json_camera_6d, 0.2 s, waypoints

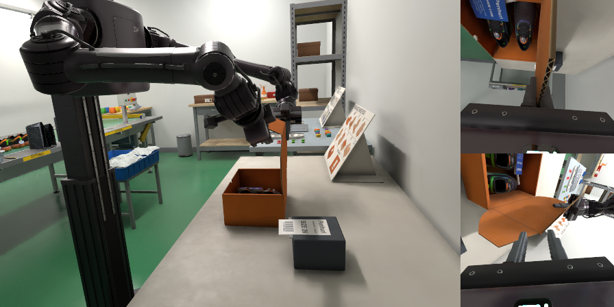R 90 -53 770, 39 25 89, -21 -91 35, 33. L 186 -59 1029, -12 79 -60, 98 -1 -22, 3. Base. Camera 1224, -7 -97 -23
{"right": {"position": [0.090, -0.053, 0.770], "rotation": [-0.897, 0.323, 0.301, -0.211, -0.912, 0.351], "gripper": 0.033}, "left": {"position": [0.186, -0.059, 1.029], "rotation": [0.180, 0.615, 0.768, 0.976, -0.013, -0.218], "gripper": 0.003}, "base": [0.000, 0.000, 0.000]}

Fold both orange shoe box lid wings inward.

{"right": {"position": [0.094, -0.040, 0.761], "rotation": [-0.823, 0.537, 0.189, -0.434, -0.806, 0.403], "gripper": 0.040}, "left": {"position": [0.185, -0.059, 1.029], "rotation": [0.182, 0.613, 0.768, 0.975, -0.014, -0.220], "gripper": 0.000}, "base": [0.000, 0.000, 0.000]}
